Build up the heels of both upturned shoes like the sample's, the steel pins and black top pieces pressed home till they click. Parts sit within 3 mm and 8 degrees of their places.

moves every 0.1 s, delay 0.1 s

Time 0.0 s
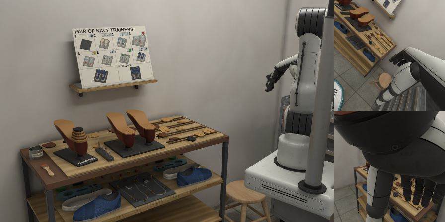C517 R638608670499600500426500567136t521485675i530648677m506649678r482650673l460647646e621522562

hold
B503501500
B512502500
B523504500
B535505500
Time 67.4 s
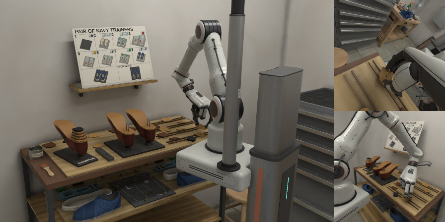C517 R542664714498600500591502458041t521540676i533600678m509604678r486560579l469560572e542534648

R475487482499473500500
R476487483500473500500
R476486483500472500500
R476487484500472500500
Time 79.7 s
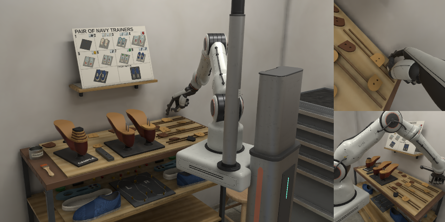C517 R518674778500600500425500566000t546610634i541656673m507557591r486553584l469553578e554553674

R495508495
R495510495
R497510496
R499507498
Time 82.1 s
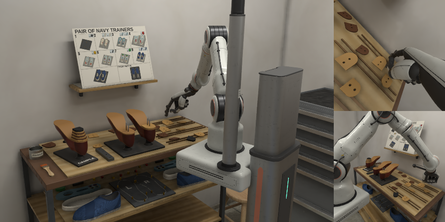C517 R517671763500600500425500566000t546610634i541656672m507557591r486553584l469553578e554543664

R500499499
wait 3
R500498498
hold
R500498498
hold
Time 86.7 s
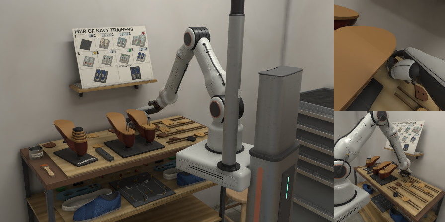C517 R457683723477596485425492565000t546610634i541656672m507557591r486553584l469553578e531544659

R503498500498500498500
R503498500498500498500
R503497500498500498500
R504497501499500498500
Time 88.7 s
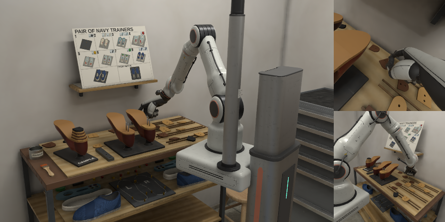C517 R468674731483597480424500565000t546610634i541656673m507557591r486553584l469553578e538541658

R484501492504496502500
R478506491505494503500
R470511493506492504500
R464513497507491506500
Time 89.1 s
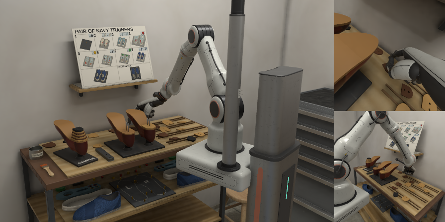C517 R460676729481597485420494559000t546610634i541656673m507557591r486553584l469553578e533544659

R462510501506492506500
R464504504506493505500
R468500505505494504500
R473499505503496504500
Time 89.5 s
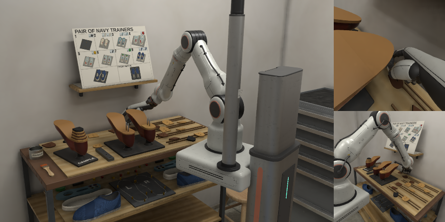C517 R445680729477597490414484549000t546610634i541656673m507557591r486553584l469553578e528549663

R483502504
R492503502
R498502500
hold
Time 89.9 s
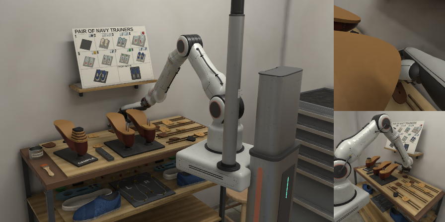C517 R436681731474596492413481545000t546610634i541656673m507557591r486553584l469553578e524553665

hold
hold
hold
R501499500
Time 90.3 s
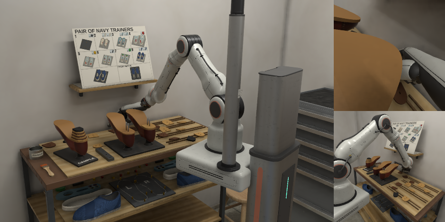C517 R436681731474596492413480545000t546610634i541656673m507557591r486553584l469553578e524553665

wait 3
R501501500
R501503500
R501506500
R501507499
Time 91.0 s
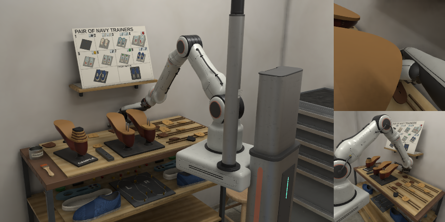C517 R437682732474596492413480545000t546610634i541656673m507557591r486553584l469553578e523555666

R501506499
R501503499
R501501499
R502500499499499500500
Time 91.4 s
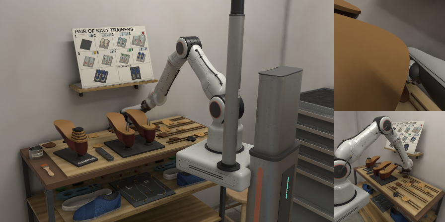C517 R437685731474596492413480545000t546610634i541656673m507557591r486553584l469553578e523556666

R503499499497498500500
R503499499497498500500
R504499498496498500500
R504499498496498500500
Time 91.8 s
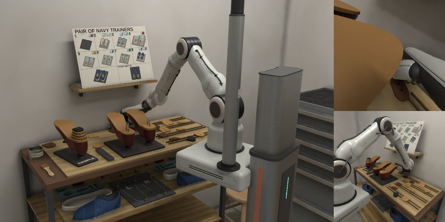C517 R437685731474596488412481544000t546610634i541656673m507557591r486553584l469553578e524556667

R505499499496497500500
R505499499496497500500
R505498499495498501500i500499500
R504498498495497500500
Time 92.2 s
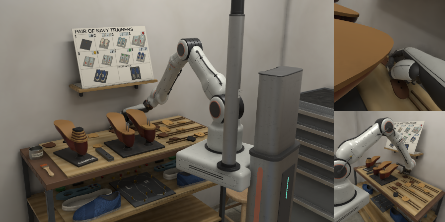C517 R439684730474595481410484541000t546610634i541657672m507557591r486553584l469553578e525558670

R505499498495497500500
R506499497495497500500
R508499493
R510498490500500499500
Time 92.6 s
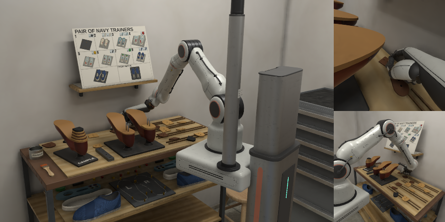C517 R442684729475593473409487539000t546610634i541656672m507557591r486553584l469553578e526560671

R510498489
R508498491
R504497496
R501495501
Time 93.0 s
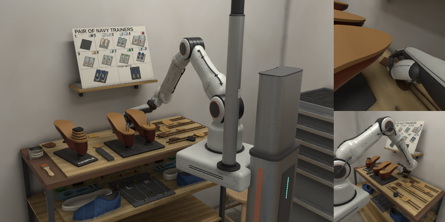C517 R445684725476593474409487539000t546610634i541656672m507557591r486553584l469553578e527556669

R503493507
R506492513
R509493517
R509496518
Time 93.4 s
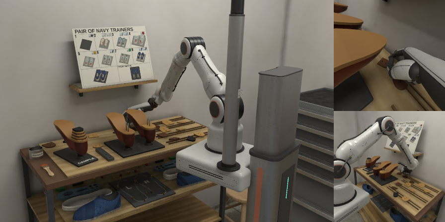C517 R446681728476593473409487539000t546610634i541656672m507557591r486553584l469553578e528556670

R506498511500501500500
hold
hold
hold
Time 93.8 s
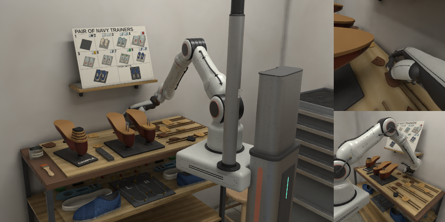C517 R449680733476593473409488540000t546610634i541656672m507557591r486553584l469553578e530558672

hold
R499492499499501503500
R498483498497504506500
R499470497493507511500
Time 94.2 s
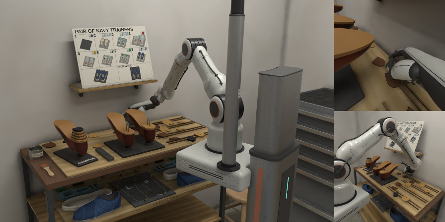C517 R448678733473592473410485541000t546610634i541656672m507557591r486553584l469553578e531556671

R499460495490510516500
R496453493487512519500
R492453490484512520500
R486458485485511519500
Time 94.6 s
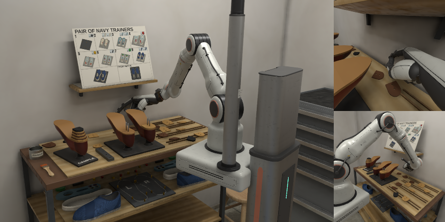C517 R445660730447578466423473558000t546610634i541656672m507557591r486553584l469553578e536550667

R479466480487510516500
R468480473491507510500
R459492468496505504500
R455500467501505498500
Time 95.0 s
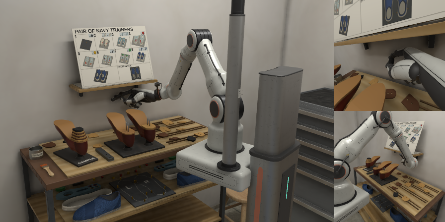C517 R433647721429560463437470572000t546610634i541656672m507557591r486553584l469553578e531546661

R455502466503505494500
R456501466503505494500
R456500467503504496500
R458501469503503496500
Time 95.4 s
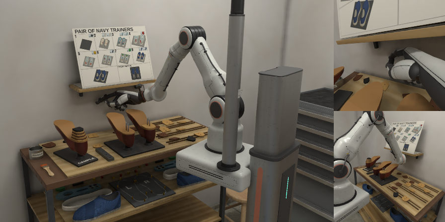C517 R413648707431566470440472575000t546610634i541656672m507557591r486553584l469553578e523542650

R459505469503501494500
R463508469503499491500
R469511469504497488500
R479511473504495487500
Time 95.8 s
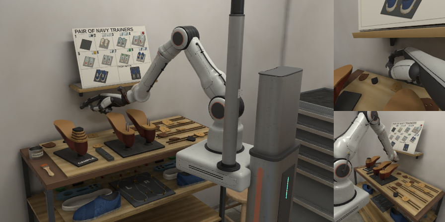C517 R398651695437573472438476575000t546610634i541656672m507557591r486553584l469553578e517543645

R488510478503495486500
R496508485503495488500
R500506489502495490500
R501506491500495491500
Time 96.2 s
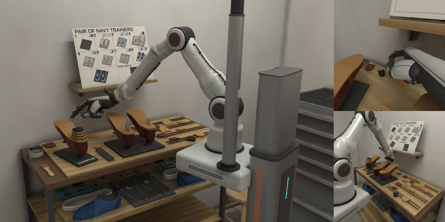C517 R392657685457586471428487568000t546610634i541656672m507557591r486553584l469553578e512543640

R502505493500496492500
R503504495500497493500
R503504495500498493500
R502505496501499493500
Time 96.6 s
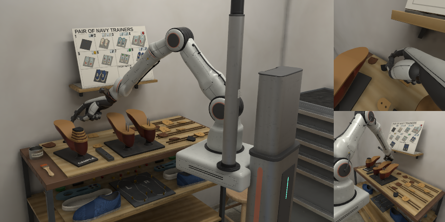C517 R393660682468590469424495564000t546610634i541656672m507557591r486553584l469553578e511544639

R503505496501499493500
R502504497501500493500
R502503499501501493500
R502503499502502494500
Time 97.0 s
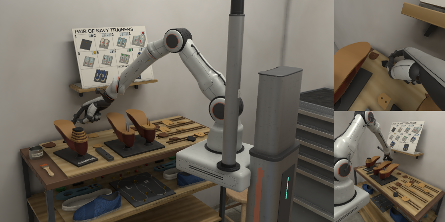C517 R394663680479593470423503564000t546610634i541656672m507557591r486553584l469553578e509545638

R502502500502503495500
R502502500503504495500
R501502502503504495500
R500502502503505496500
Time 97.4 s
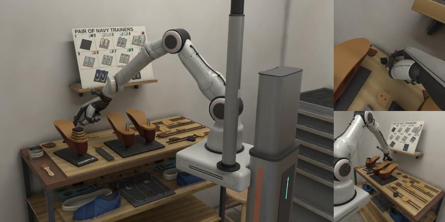C517 R395665681485595474427507568000t546610634i541656672m507557591r486553584l469553578e507545637

R500502502503506496500
R501502502503506496500
R500502503504507497500
R500502504504508497500
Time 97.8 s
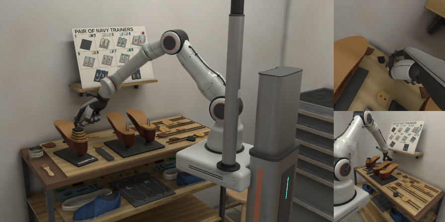C517 R394666682489597479434508574000t546610634i541656672m507557591r486553584l469553578e505546635

R500502504504509497500
R500502505505511496500
R501503506506514495500
R502504509507518494500
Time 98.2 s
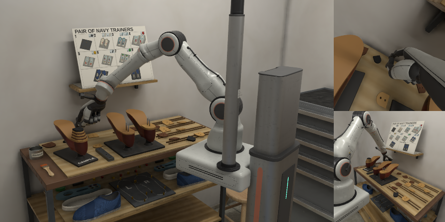C517 R394667684491599486446507584000t546610634i541656672m507557591r486553584l469553578e502548632

R502505512508522492500
R501504513508523492500
R502504513508523491500
R503504512508521491500
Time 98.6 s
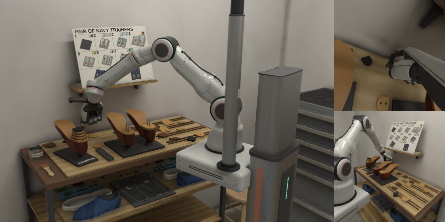C517 R395670690500600498477501597000t546610634i541656672m507557591r486553584l469553578e492557631

R502504510507517492500
R502503506504510495500
hold
hold
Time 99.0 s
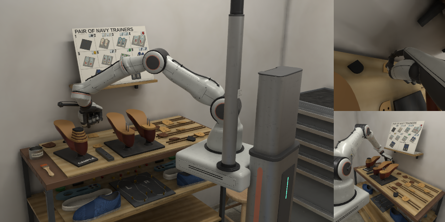C517 R395671695509599505498495600000t546610634i541656672m507557591r486553584l469553578e486566631

hold
R503503503500503499500
R505507506500505499500
R504506504500504499500
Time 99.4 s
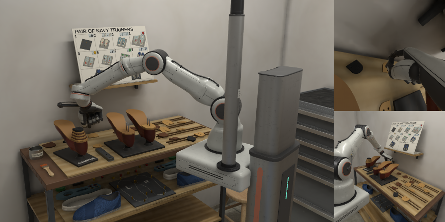C517 R396672695510599505500495600000t546610634i541656672m507557591r486553584l469553578e485569631

hold
hold
hold
R502499501
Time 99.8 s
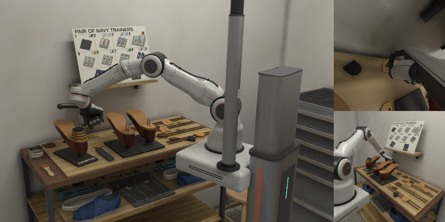C517 R397673696511599505503495600000t546610634i541656672m507557591r486553584l469553578e485569631

hold
R500501500
R498505500
R496509501
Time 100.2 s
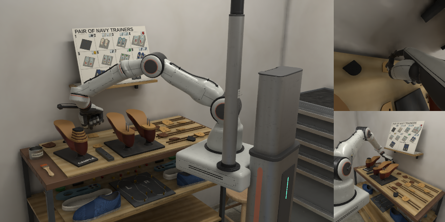C517 R396674696511599505503495600000t546610634i541656672m507557591r486553584l469553578e485570631

R494511501500500501500
R496511501
R499509500
R501506499500501500500
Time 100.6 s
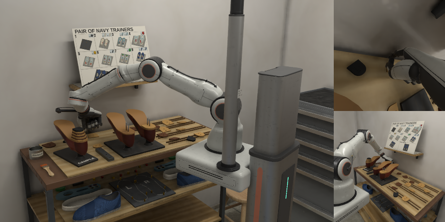C517 R394679697511599505503495600000t546610634i541656672m507557591r486553584l469553578e482575632

R501502497499503500500
R501499496499504500500
R501498495499505499500
R501498494499505499500
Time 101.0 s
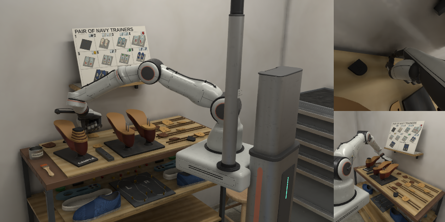C517 R394680695512599503509496600000t546610634i541657672m507557591r486553584l469553578e481578632

R501499494499505498500
R501498494498506498500i499499500
R501497493497505498500
R502497493497504498500
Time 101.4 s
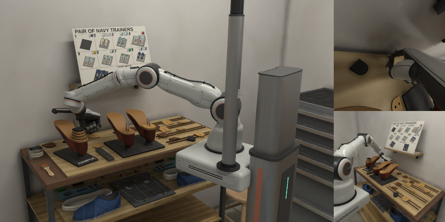C517 R394680692514599500517498599000t546610634i541656672m507557591r486553584l469553578e479583631

R503497493497504498500i500499501
R503497494496504498500
R502497495497503498500
R502497497498502499500
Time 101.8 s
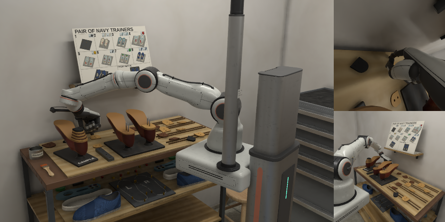C517 R394679689517598495522501598000t546610634i541656672m507557591r486553584l469553578e478586631

R502495499
R502490501
R501484501
R502483500
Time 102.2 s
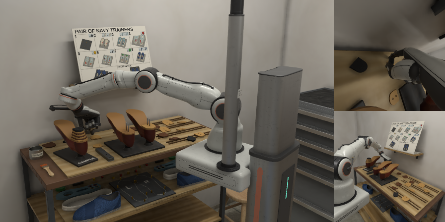C517 R394676689517598494523502597000t546610634i541656673m507557591r486553584l469553578e478586632

R502488499
R502493499
hold
hold
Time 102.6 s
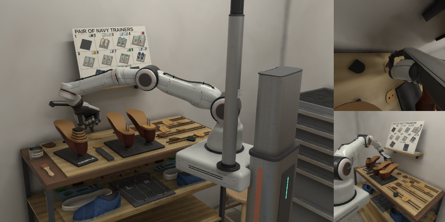C517 R395671689517598494523502597000t546610634i541656673m507557591r486553584l469553578e478584631

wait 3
R502499501
hold
R502499500
hold
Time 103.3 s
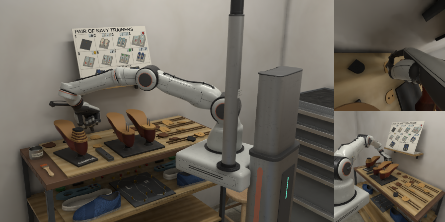C517 R395672689517598494523502597000t546610634i541656673m507557591r486553584l469553578e478584631

hold
R502493496
R502487491
R503480482499502502500
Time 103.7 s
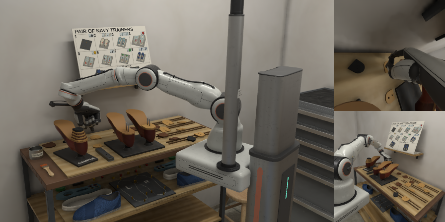C517 R395671688517598494523502597000t546610634i541656673m507557591r486553584l469553578e479583631

R505476474499505505500
R506478471498510510500
R507485472498514514500
R509491475498515516500
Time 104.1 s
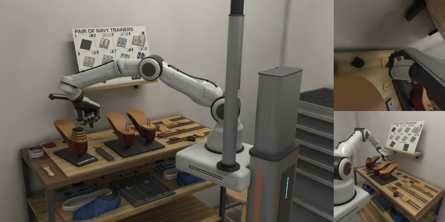C517 R396662676505599491533507594000t546610634i541656673m507557591r486553584l469553578e485566625

R509495477499515516500
R510498479500515515500
R510500480500514515500
R511502482501513514500
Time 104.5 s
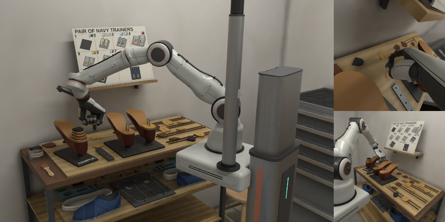C517 R398660667482598492549516586000t546610634i541656673m507557591r486553584l469553578e492555622

R513504482502513513500
R514507484502512512500
R514509486502512512500
R514511488502511510500
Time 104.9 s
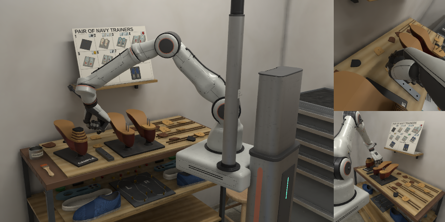C517 R401662660461592500560525576000t546610634i541656673m507557591r486553584l469553578e500546617

R513512491503508508500
R510512495502505505500
R506511497
R503506499
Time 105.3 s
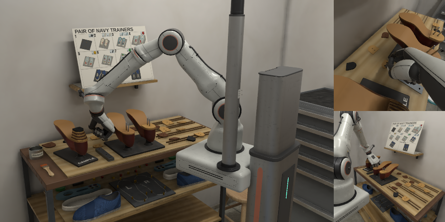C517 R406668656450586510566531569000t546610634i541656673m507557591r486553584l469553578e502543614

R502502500
hold
hold
R499501505
R497503509
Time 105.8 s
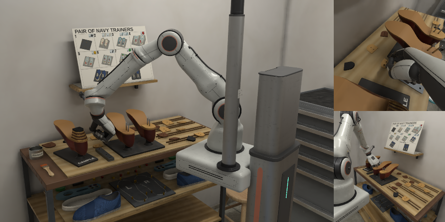C517 R406670656450586510566531569000t546610634i541656673m507557591r486553584l469553578e501544615

R495504513
R494503515
R495504515
R494506513500500501500i500501499
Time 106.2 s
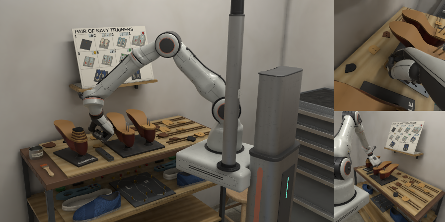C517 R404671661450586510566531568000t546610634i541655673m507557591r486553584l469553578e499546617

R494508509
R495506503
R499503499500499500500
R501501498498497498500
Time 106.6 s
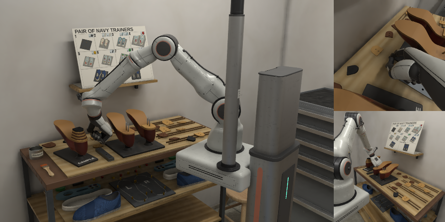C517 R401674665450586510566531568000t546610634i541657672m507557591r486553584l469553578e496550618

R501500497497496498500i500499501
R502500496496496498500i500498501
R502499496496495497500
R502499496496495497500i498495502
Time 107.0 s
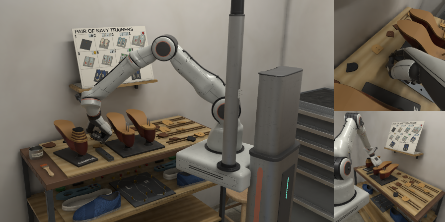C517 R401675663454588505564530571000t546610634i543659671m507557591r486553584l469553578e496550619

R502499496496496497500
R502499496495496497500i497495502
R502499496495495497500
R503499495496495497500i497494502
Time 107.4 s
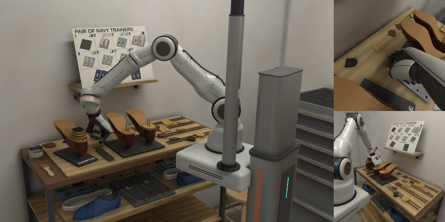C517 R402674662458591498561530573000t546610634i542658671m507557591r486553584l469553578e496550620

R503499495496495497500
R503499495496495497500i497495502
R503499496496495497500
R503500496496495497500
